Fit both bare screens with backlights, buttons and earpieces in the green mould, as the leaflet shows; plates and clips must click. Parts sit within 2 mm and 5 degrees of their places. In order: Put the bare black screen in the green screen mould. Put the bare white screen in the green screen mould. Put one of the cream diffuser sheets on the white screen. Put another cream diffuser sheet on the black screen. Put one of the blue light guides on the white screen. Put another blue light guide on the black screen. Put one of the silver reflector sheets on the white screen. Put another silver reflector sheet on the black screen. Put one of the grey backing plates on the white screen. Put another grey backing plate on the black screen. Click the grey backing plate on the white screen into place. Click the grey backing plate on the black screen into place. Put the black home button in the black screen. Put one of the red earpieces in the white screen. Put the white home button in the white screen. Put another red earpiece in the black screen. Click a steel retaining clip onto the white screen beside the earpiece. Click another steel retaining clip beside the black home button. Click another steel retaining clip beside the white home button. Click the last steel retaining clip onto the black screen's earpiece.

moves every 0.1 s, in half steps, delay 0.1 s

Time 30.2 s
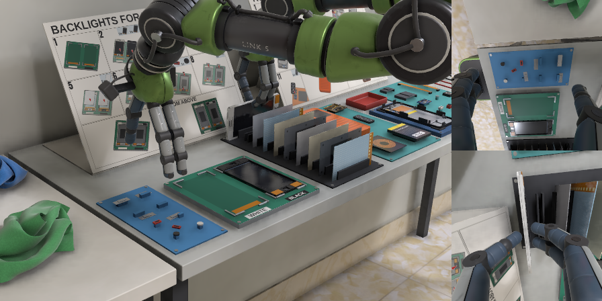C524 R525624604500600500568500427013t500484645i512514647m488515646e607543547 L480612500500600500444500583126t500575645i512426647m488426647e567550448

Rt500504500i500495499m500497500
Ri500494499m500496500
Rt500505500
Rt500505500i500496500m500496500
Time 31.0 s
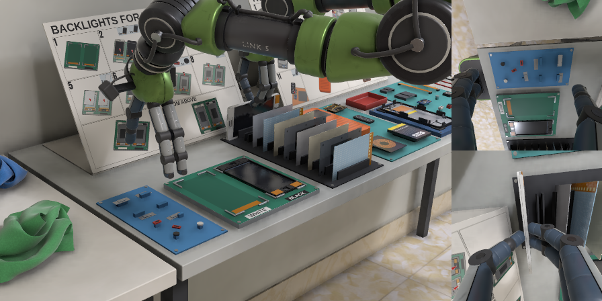C524 R525624604500600500568500427004t500489646i512510647m488509647e607543547 L480612500500600500444500583126t500575645i512426647m488426647e567550448

Rt500511495i500492497m500495497
Rt500512495i500491497m500493497
R500494500t500510495i500491496
R501470499m500492497
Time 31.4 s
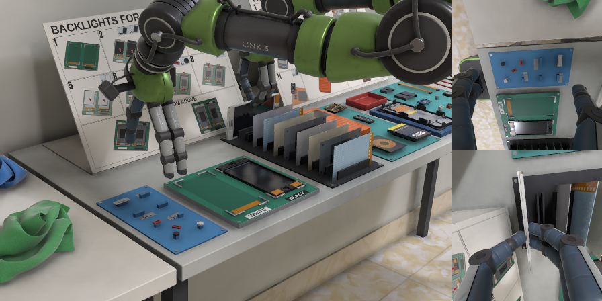C524 R525624604500600500568500427001t500492645i512509647m488510646e607544547 L480612500500600500444500583126t500575645i512426647m488426647e567550448

R501440499t500509496
R501404499
R503384494500502500500
R497392470496514501500
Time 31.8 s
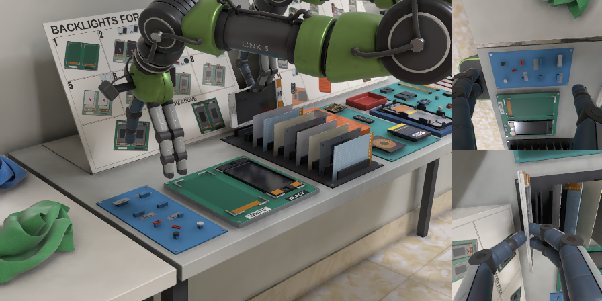C524 R525611604499600500568500426000t500492644i512508646m488509646e610545545 L480612500500600500444500583126t500575645i512426647m488426647e567550448

R491416443492526500500
R483454420487536498500
R481482409486542499500
R480500404486544499500
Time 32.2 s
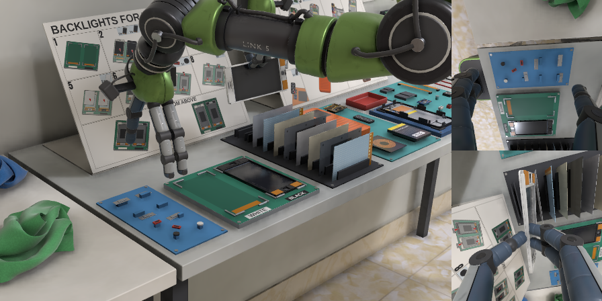C524 R523601593499600494554496416000t500492644i512508646m488509646e610545542 L480612500500600500444500583126t500575645i512426647m488426647e567550448

R481506403484546501500
R481506403484546501500
R481506403484546501500
R481504403486544499500
